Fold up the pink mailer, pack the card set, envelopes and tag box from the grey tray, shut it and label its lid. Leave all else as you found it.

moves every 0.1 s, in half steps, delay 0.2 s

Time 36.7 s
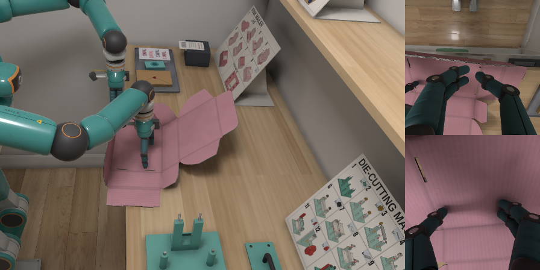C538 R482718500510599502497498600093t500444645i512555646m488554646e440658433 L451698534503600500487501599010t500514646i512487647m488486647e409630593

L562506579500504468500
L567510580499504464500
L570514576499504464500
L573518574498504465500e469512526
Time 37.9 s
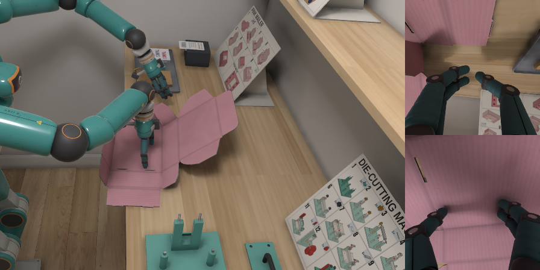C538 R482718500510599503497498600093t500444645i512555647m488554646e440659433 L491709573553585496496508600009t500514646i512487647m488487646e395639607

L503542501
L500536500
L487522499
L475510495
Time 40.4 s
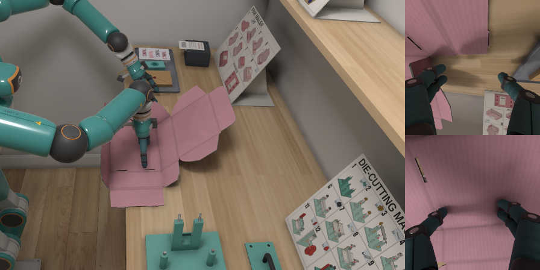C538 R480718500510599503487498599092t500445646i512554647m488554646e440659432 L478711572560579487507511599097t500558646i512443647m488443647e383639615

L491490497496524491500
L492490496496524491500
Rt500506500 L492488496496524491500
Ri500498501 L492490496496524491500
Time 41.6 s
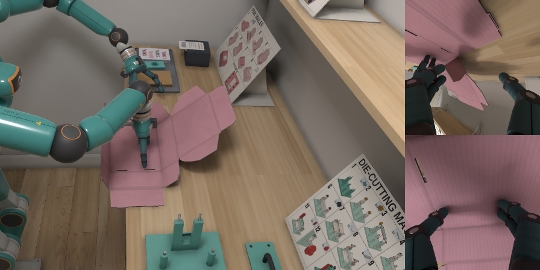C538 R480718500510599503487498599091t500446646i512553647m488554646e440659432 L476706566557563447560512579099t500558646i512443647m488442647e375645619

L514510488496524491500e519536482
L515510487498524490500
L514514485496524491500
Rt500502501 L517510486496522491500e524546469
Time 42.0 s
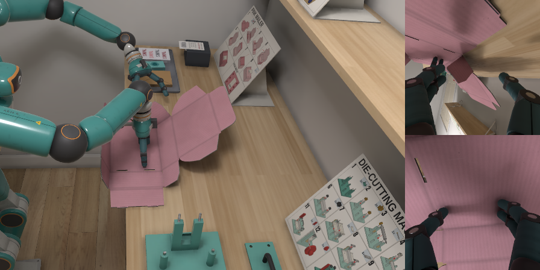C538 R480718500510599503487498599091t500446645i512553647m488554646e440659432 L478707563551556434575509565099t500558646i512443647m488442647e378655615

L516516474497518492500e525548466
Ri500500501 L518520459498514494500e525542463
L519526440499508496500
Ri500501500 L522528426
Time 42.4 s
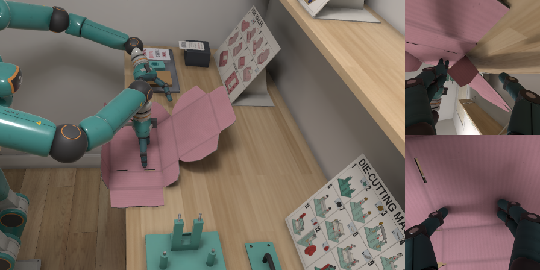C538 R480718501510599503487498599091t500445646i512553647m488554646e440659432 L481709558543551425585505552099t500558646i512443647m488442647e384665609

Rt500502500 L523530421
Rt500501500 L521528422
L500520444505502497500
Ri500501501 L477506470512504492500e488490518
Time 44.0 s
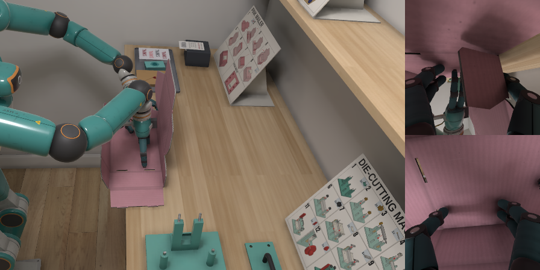C538 R480717500510599503487498599091t500446646i512554647m488554646e440658432 L476717533545556430588485545099t500558645i512442646m488442647e385668606

R502476496500500500500i500498499
R502492499 Lt500499500
hold
hold
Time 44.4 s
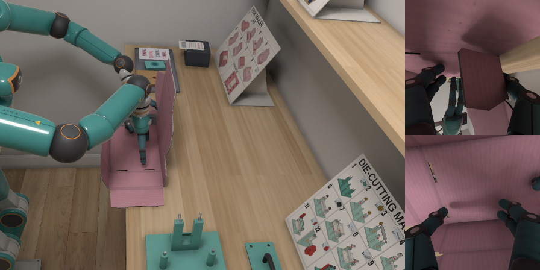C538 R479712499510599502488499599093t500445646i512555647m488554646e441656430 L476717533544556430588487545098t500558646i512442646m488442647e385668606

Li500501502
hold
R503504501
hold
Li500501501
Lt500499501
hold
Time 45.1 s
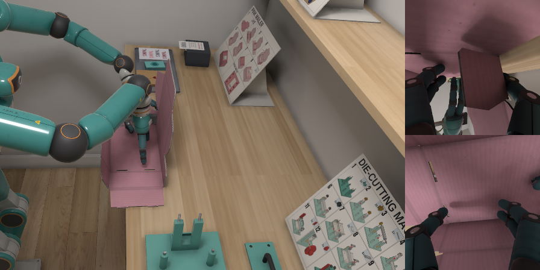C538 R479712499510599502488499599092t500445646i512554647m488554646e441656430 L476717533544556430588487545099t500558646i512442647m488442647e385668606

R502502496t500502499i500497500m500496500
R504498461506498498500t500511499i500488500m500488500 Lt500499500
R509492421511494495500t500511500i500488500m500487500e495500399
R512490397513492494500t500509500i500488500m500488500e486496378
R510488396514492495500t500505500i500488500m500488500
R512490397514494495500t500504500i500488500m500488500
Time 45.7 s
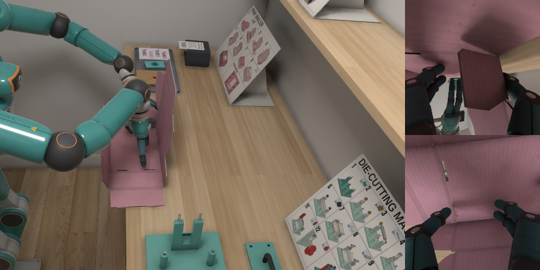C538 R480711490512599506486495599075t500453645i512545647m488545646e441657419 L476717533544556430588487545099t500559646i512442647m488442647e385668606

R513492399514494495500t500505500i500488500m500488500
R523496404509494496500t500511500i500488500m500488500
R537500409508496497500t500512500i500488500m500488500
R553506422t500512500i500488500m500488500 Lt500498500
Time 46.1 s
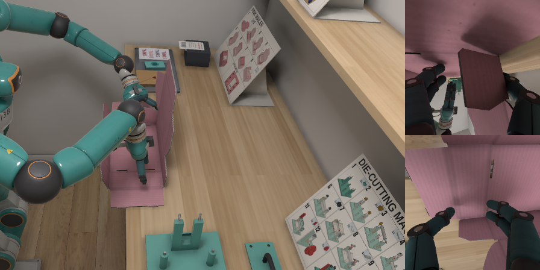C538 R482709471516598516481487597057t500459645i512533647m488533646e434656395 L476717533544556430588487545099t500559646i512442647m488442647e385668606

R568510436t500512500i500488500m500489500
R579512467t500512500i500495500m500495500
R587512496t500512500i500495500m500496500
R582514521502500499500t500504499i500495499m500495499 Li500501500
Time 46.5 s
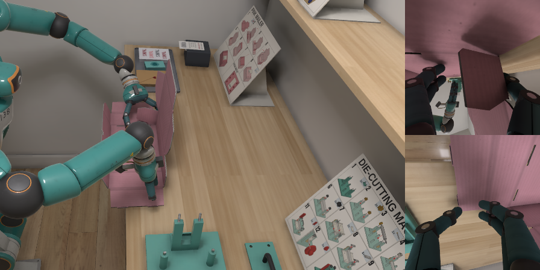C538 R493709451517596521478483596026t500474646i512518647m488517647e430655386 L476717533544556430588487545099t500559645i512442647m488442647e385668606

R572512538506498498500t500502500i500498500m500498500
R546510553515496497500t500505499i500497499m500497499
R518508565522496497500t500512496i500493497m500493497
R499510569529494497500t500501500i500499500m500499500
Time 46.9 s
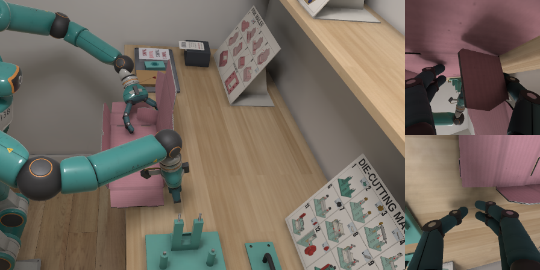C538 R510712454516596524477480595012t500483645i512512646m488512646e437655401 L476717533544556430588487545099t500559645i512442646m488442647e385668606

R488510567532492497500t500498501i500503501m500503501 Li500502502
R468508534e486520473
R448502499501500502500
R438498484491504504500
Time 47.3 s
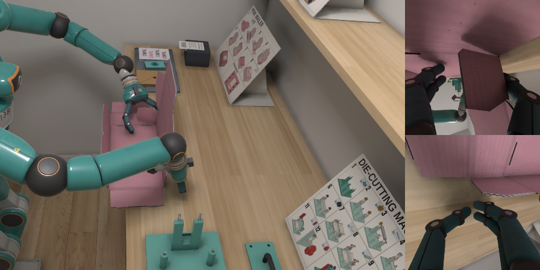C538 R511713468516589543472462588005t500488644i512510646m488510646e437660406 L476717533544556430588487545099t500559645i512442646m488442647e385668606

R436500488486504505500
R437500500485502506500 Lt500499500
R440496515485502506500 Lt500501500
R444490531485502506500
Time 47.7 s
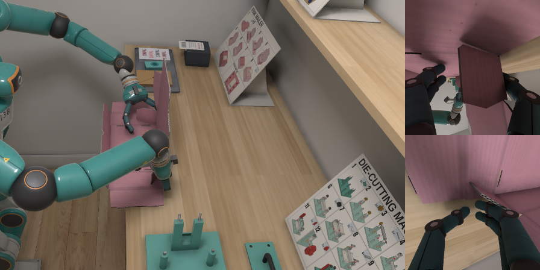C538 R498713467516591539474466590009t500487645i512513646m488512646e433661395 L476717533544556430588487545098t500558646i512443647m488442647e385668606

R448488541485502506500
R456490550488502504500
R467494554491502501500
R481496550493500500500 Li500500501
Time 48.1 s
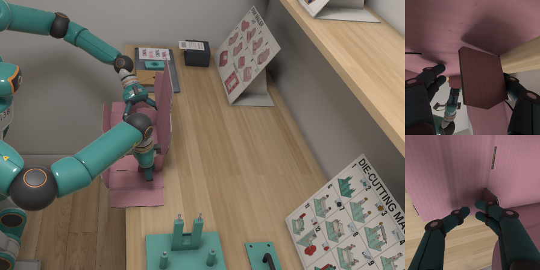C538 R487711471513595529477474594009t500487645i512512646m488512646e434659396 L476717533544556430588487545099t500559645i512443647m488442647e385668606

R494498543496500501500
R503500539497500499500m500501501
R508500536497500499500
R508502533496500501500 Lt500499500
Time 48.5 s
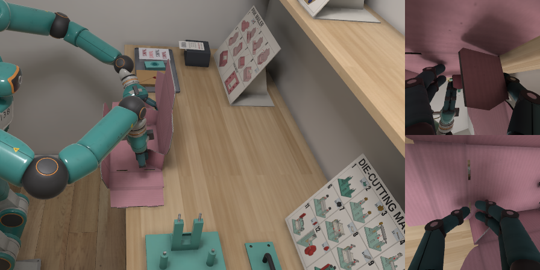C538 R480710483513597523478481596009t500487645i512513646m488512646e437659404 L476717533544556430588487545099t500559645i512443647m488442647e385668606

R506498533
R497462514
R488424489499502498500 Lt500498500
R473426461501502494500e498460448
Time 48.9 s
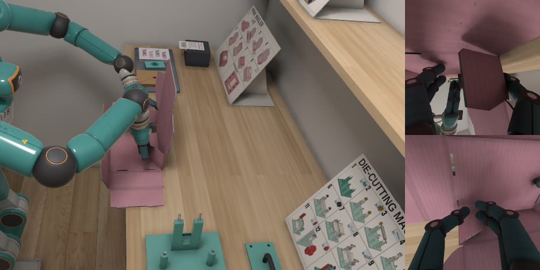C538 R481710490513597520478483596009t500487645i512513646m488512647e439658412 L476717533544556430588487545100t500559645i512443647m488442647e385668606

R458456439500500490500
R447480420499500488500
R441494412501500487500
R435502416500500486500 Lt500498501
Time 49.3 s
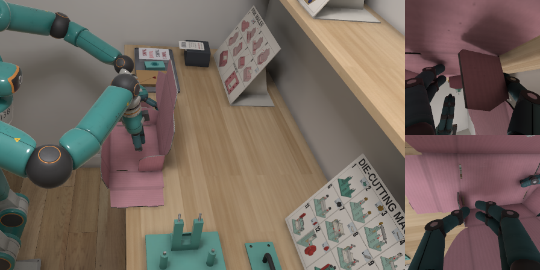C538 R475696483518596520478484596009t500487645i512513646m488513647e438651402 L476717533544556430588487545099t500559645i512442647m488442647e385668606

R428506424500500486500
R417514436500502486500
R410522451501502487500
R426540466499500491500
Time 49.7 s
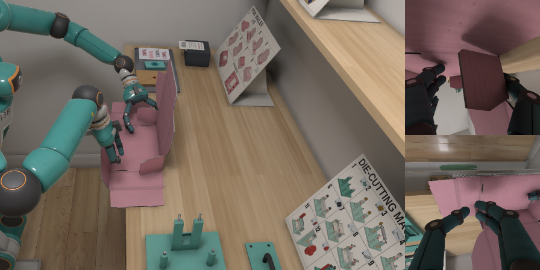C538 R461696465529594520477486596009t500487645i512513646m488513647e428650381 L476717533544556430588487545099t500559646i512442647m488442647e385668606

R450562476498500494500
R478586489
R498598497 Lt500498500
R504568499
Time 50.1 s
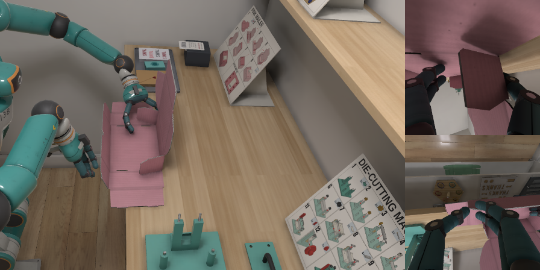C538 R446702457536591520476488596009t500487645i512513646m488513647e418653371 L476717533544556430588487545099t500559646i512442647m488442647e385668606

R503526501 Li500501500
hold
R500502500
R504502499 Li500501501
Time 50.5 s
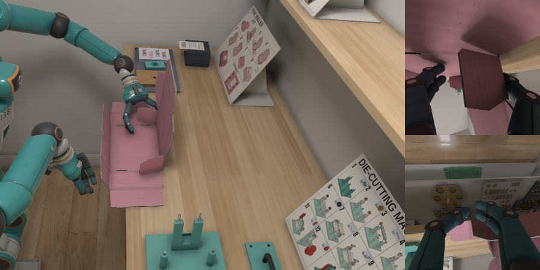C538 R445717456537591520476488596009t500487645i512513646m488513647e415661371 L476717533544556430588487545099t500558646i512442647m488442647e385668606

R527502501
R554500504
R565496506506496505500
R563490507515492514500
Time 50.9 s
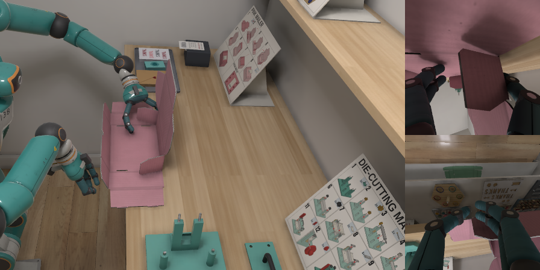C538 R449718456537591520476488596009t500487645i512513646m488513647e416661371 L476717533544556430588487545099t500559645i512442646m488442647e385668606

R560486512515494521500 Li500501502
R555484523513496525500m500500499
R548486537506498530500
R542488546497500531500
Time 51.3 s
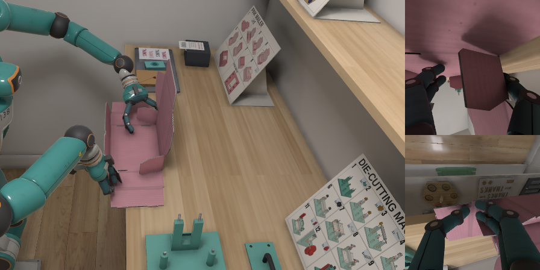C538 R461715459525593529475478594009t500487645i512513646m488513647e419657372 L476717533544556430588487545099t500559645i512442646m488442647e385668606

R535492554491500528500
R528496561487500526500
R518502565486500519500
R508506565489500515500
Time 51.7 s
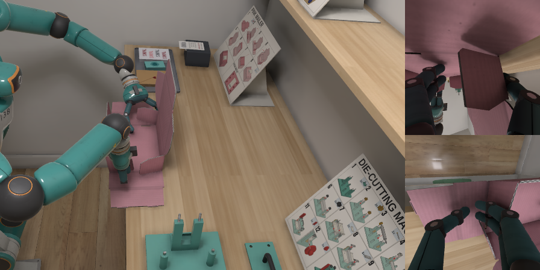C538 R469713469504596526479475595009t500487645i512513646m488512646e429657386 L476717533544556430588487545099t500558645i512442647m488442647e385668606

R497510558491500511500
R486510551491500508500 Li500501501
R483508539495500506500
R482506527496500505500 Lt500499500
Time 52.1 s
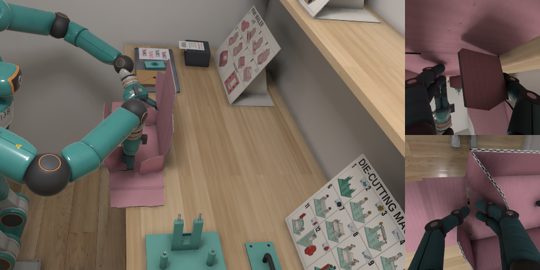C538 R469714482493598519482480596009t500487645i512512646m488513646e437658405 L476717533544556430588487545099t500558645i512442647m488442647e385668606

R489506515
R495502506498500501500
Ri500500501
hold
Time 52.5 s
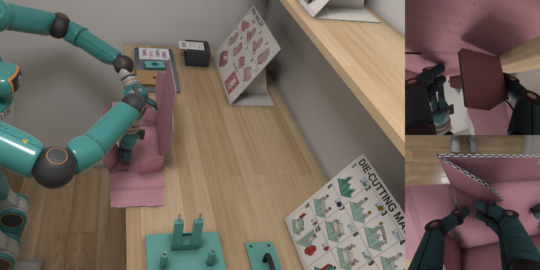C538 R466715487490598516482483597009t500487645i512512646m488513646e439659411 L476717533544556430588487545099t500559645i512442647m488442647e385668606

R503496501t500496501i500505501m500504501
R509460499t500487501i500515500m500512501
R515420494t500481500i500518499m500518500e513452494
R516408484502500496500i500522498m500515500
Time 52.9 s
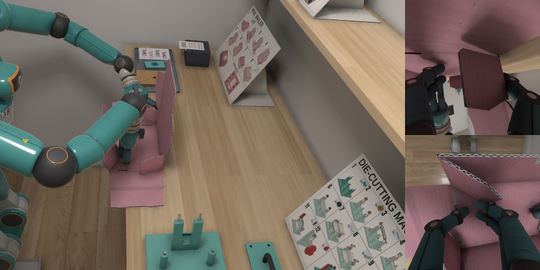C538 R466714487490598515482483597013t500484646i512515647m488515646e439658411 L476717533544556430588487545099t500559645i512442647m488442647e385668606

R512422472504500492500i500512499
R506448449509500482500i500503500
R496474427513500474500i500497501 Lt500499501i500501500
R491494414514500471500
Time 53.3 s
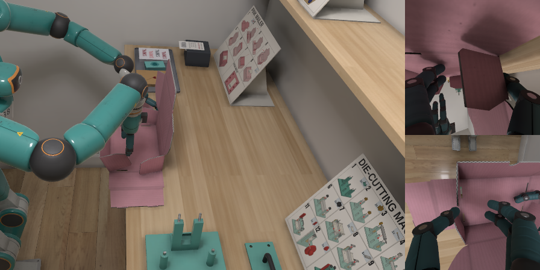C538 R468697484493598517482482597048t500468645i512535646m488530647e440649407 L476717533544556430588487545099t500559645i512443647m488442647e385668606

R488504409514500468500i500498500
R482522410514498468500
R476540409513498469500 Lt500498500
R472552410512498472500 Li500501501
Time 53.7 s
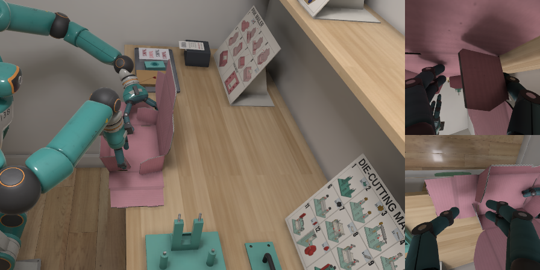C538 R467695464518594528476476594048t500467645i512532647m488532647e430648383 L476717533544556430588487545100t500559646i512442646m488442647e385668606

R471558413511500473500
R473560426509504472500 Lt500498500
R476560444509506472500
R479560466512512472500 Li500501502
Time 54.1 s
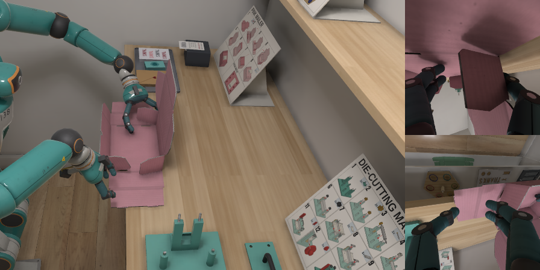C538 R461706446537585536470474592048t500467645i512532646m488532647e408647361 L476717533544556430588487545099t500559646i512442646m488442647e385668606

R483560483512516472500 Lt500498500
R487560492512520472500
R488558494514522471500
R488556494514522471500
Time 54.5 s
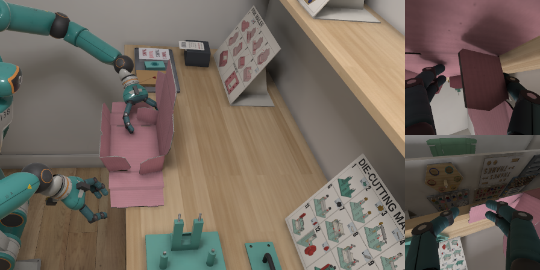C538 R457718440557572539473472592048t500467645i512532646m488532647e393652353 L476717533544556430588487545099t500558645i512442647m488442647e385668606

R491558494511520470500
R508558497508516477500 Li500501501
R528554502507510485500
R547532509503506493500
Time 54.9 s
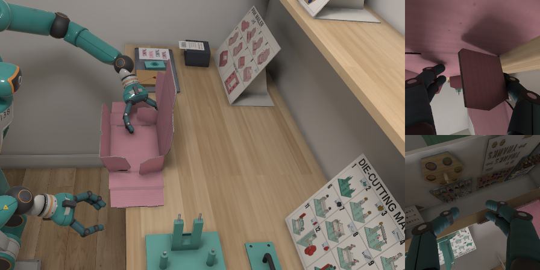C538 R455730439576555536481467592048t500467645i512532646m488532647e375675356 L476717533544556430588487545099t500558645i512443647m488442647e385668606

R553508510501502497500
R538474505
R516448499503500501500
R505434497504500502500e525450473 Lt500499501
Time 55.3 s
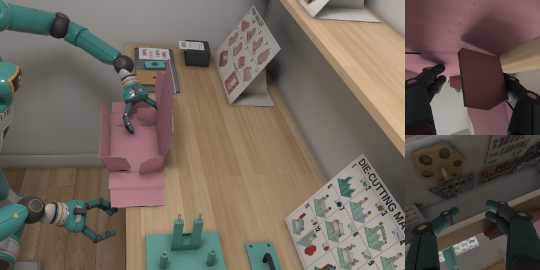C538 R464735440580550534482466592048t500467645i512532646m488532647e373686362 L476717533544556430588487545098t500558645i512443647m488442647e385668606

R506432501505500504500
R510434508506498508500
R513436518505496511500
R514438527505494514500
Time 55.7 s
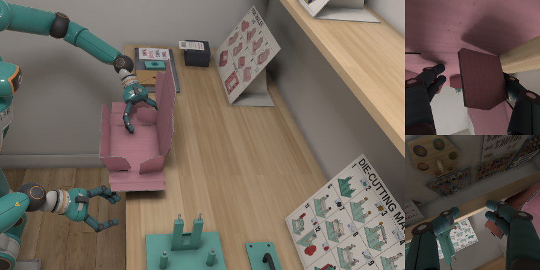C538 R466720440579550536483462591048t500467645i512532646m488531647e379677358 L476717533544556430588487545099t500559646i512442647m488442647e385668606

R516442533504494517500
R516446540501492519500 Lt500497500
R516452547498492518500 Li500502500
R515456553496492519500 Lt500497500
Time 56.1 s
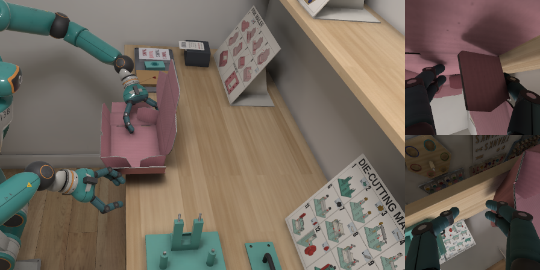C538 R468707446571557541483458589048t500467645i512532646m488531647e390666356 L476717533544556430588487545100t500560646i512442647m488442647e385668606

R514460556498490521500
R514466559497488527500 Lt500497501
R513476561494486531500
R510482561494484533500 Li500502502
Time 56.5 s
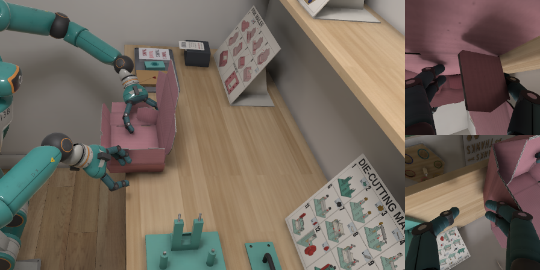C538 R470699456561566543483458589048t500467645i512531646m488532647e405659362 L476717533544556430588487545100t500559645i512442646m488442647e385668606

R507488559493484536500
R504494555493484536500i500502500 Lt500496500
R502504552492484535500
R500512546491484533500i500502501
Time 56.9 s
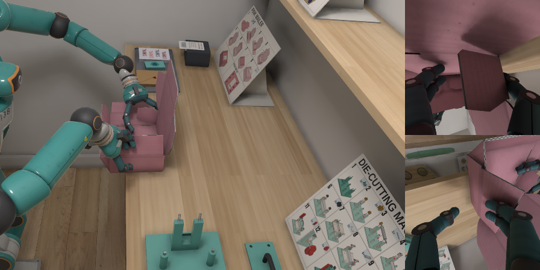C538 R471695470535582545483458589047t500467645i512531646m488532647e420655373 L476717533544556430588487546099t500559646i512442646m488442647e385668606

R499520544490486531500i500505501
R497526538488488525500i500507502
R496530529485492517500i500510502
R499530520485496510500i500511502 Lt500498501
